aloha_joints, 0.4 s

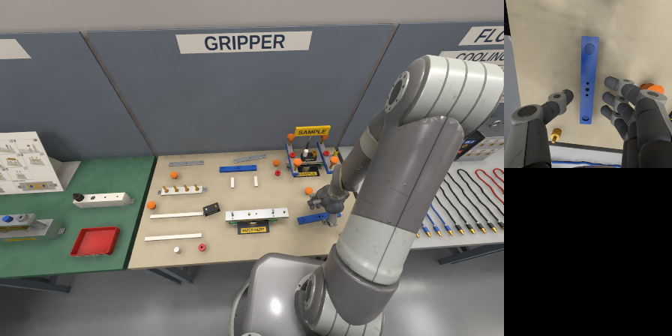R joints 11 33 -1 134 -1 15 -39, 423 -75 903, 0 0 -100, 94 35 0, 52, tips 0 -39 175, 30 37 178, 0 37 178, -30 37 178. Torso joints 866. Base. Camera 13 169 1726, 59 10 -80, 17 -99 0
[0.192, 0.579, -0.014, 2.338, -0.018, 0.262, -0.676, 0.34, 0.000, -0.039, 0.175, 0.030, 0.037, 0.178, 0.000, 0.037, 0.178, -0.030, 0.037, 0.178, 0.866, 0.000, 0.000, 0.000]

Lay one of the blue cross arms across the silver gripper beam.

[0.187, 0.596, -0.015, 2.338, -0.012, 0.237, -0.665, 0.33, 0.000, -0.037, 0.175, 0.030, 0.036, 0.178, 0.000, 0.036, 0.178, -0.030, 0.036, 0.178, 0.866, 0.000, 0.000, 0.000]
